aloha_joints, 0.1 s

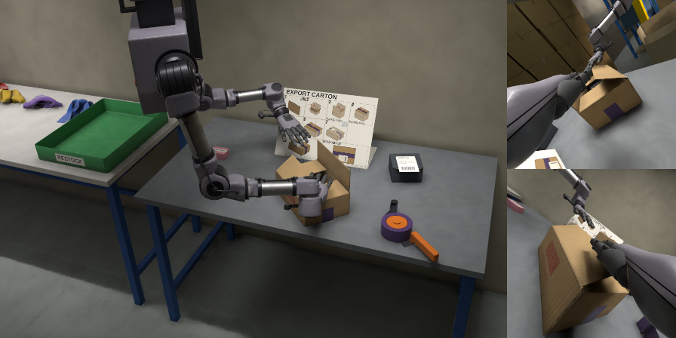R joints 6 5 77 72 -69 -87, 460 -108 869, 17 46 -87, 33 81 49, 30, tips 56 104 75, 31 146 93, 5 151 104, -20 144 99, -44 122 86. L joints 6 20 84 79 -80 -83, 444 229 911, 10 -37 -92, -23 90 -38, 29, tips 55 -104 74, 30 -143 97, 5 -153 102, -20 -144 97, -45 -123 84. Torso joints 623. Base. Camera 96 -1680 2043, 8 84 -54, 99 -14 -7
[0.109, 0.357, 1.469, 1.378, -1.392, -1.450, 0.30, 0.055, -0.104, 0.074, 0.030, -0.143, 0.097, 0.005, -0.153, 0.102, -0.020, -0.144, 0.097, -0.045, -0.123, 0.084, 0.109, 0.093, 1.350, 1.263, -1.205, -1.515, 0.31, 0.056, 0.104, 0.075, 0.031, 0.146, 0.093, 0.005, 0.151, 0.104, -0.020, 0.144, 0.099, -0.044, 0.122, 0.086, 0.623, 0.000, 0.000, 0.000]

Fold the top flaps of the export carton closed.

[-0.015, 0.380, 1.676, 1.320, -1.314, -1.274, 0.30, 0.054, -0.104, 0.074, 0.030, -0.144, 0.097, 0.005, -0.152, 0.102, -0.020, -0.145, 0.097, -0.044, -0.124, 0.084, 0.145, 0.073, 1.280, 1.186, -1.221, -1.487, 0.12, 0.056, 0.104, 0.075, 0.029, 0.128, 0.111, 0.005, 0.152, 0.103, -0.020, 0.144, 0.097, -0.044, 0.122, 0.086, 0.622, 0.000, 0.000, 0.000]
